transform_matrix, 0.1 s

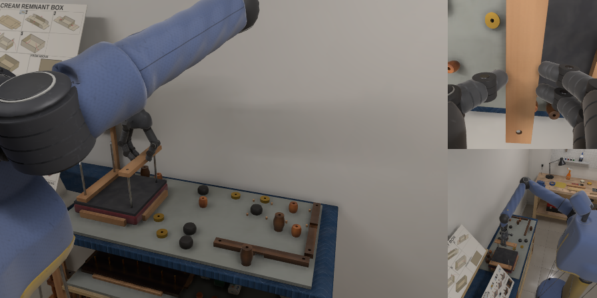R 702 -25 227, 0 -4 -100, 1 100 -4, 36, tips 0 -30 176, 15 29 177, -15 29 177. Base. Camera -352 -666 801, 87 27 -41, 30 -95 1
matrix: -1.000 0.005 -0.001 0.702 0.005 0.999 -0.044 -0.025 0.001 -0.044 -0.999 0.227; gripper: 0.036; thumb: 0.000 -0.030 0.176; index: 0.015 0.029 0.177; middle: -0.015 0.029 0.177
base: 0.000 0.000 0.000

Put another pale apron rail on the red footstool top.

matrix: -1.000 0.005 -0.003 0.702 0.005 1.000 -0.023 -0.025 0.003 -0.023 -1.000 0.220; gripper: 0.021; thumb: 0.000 -0.009 0.169; index: 0.015 0.012 0.172; middle: -0.015 0.013 0.172
